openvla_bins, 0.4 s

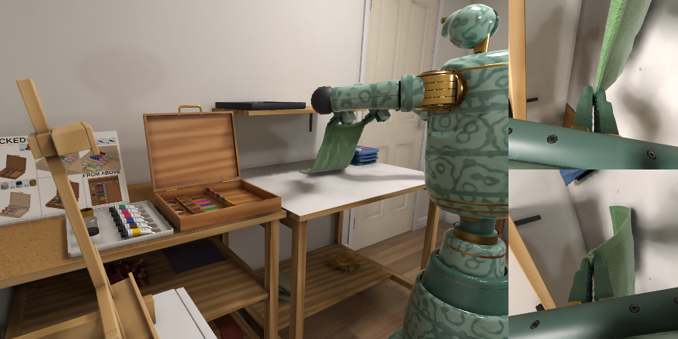R 542 -233 1523, -40 48 78, 34 87 -36, 5. L 346 -201 1402, -39 49 78, 34 87 -37, 5. Base. Camera 397, 0 -97 -23

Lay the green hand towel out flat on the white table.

142 140 108 118 129 122 12 141 140 108 119 129 122 10 128 128 128
